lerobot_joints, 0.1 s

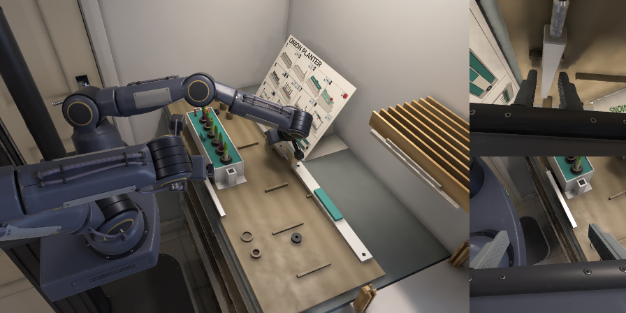R joints -18 -32 -20 131 6 67 -75, 245 -190 277, 21 58 -79, 94 -34 0, 110. L joints -20 89 8 28 -61 96 -55, 632 84 36, -1 64 -77, -100 -1 0, 29. Torso joints 582. Base. Camera 144 -745 854, 28 67 -69, 93 -38 0
{"right_j1.pos": -17.7, "right_j2.pos": -31.9, "right_j3.pos": -20.1, "right_j4.pos": 131.4, "right_j5.pos": 6.3, "right_j6.pos": 66.8, "right_j7.pos": -75.3, "right_grip.pos": 100, "left_j1.pos": -19.9, "left_j2.pos": 88.6, "left_j3.pos": 7.9, "left_j4.pos": 28.3, "left_j5.pos": -61.1, "left_j6.pos": 95.7, "left_j7.pos": -54.7, "left_grip.pos": 26, "t1.pos": 582.3, "forward.pos": 0.0, "left.pos": 0.0, "turn_left.pos": 0.0}

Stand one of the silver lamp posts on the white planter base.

{"right_j1.pos": -17.7, "right_j2.pos": -31.9, "right_j3.pos": -20.2, "right_j4.pos": 131.3, "right_j5.pos": 6.3, "right_j6.pos": 66.8, "right_j7.pos": -75.3, "right_grip.pos": 100, "left_j1.pos": -19.8, "left_j2.pos": 88.4, "left_j3.pos": 7.8, "left_j4.pos": 28.6, "left_j5.pos": -61.2, "left_j6.pos": 95.7, "left_j7.pos": -54.6, "left_grip.pos": 0, "t1.pos": 582.3, "forward.pos": 0.2, "left.pos": 0.2, "turn_left.pos": 0.0}
